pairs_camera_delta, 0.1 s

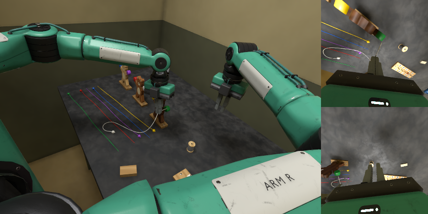R 228 1 663, -10 78 61, 78 45 -44, 12. L -7 14 715, -3 86 50, 87 27 -41, 0. Camera 596, 10 -79 -61

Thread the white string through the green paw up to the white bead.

R: position x=+0 y=+0 z=+0 | L: position x=+0 y=+0 z=+0 grip=+1
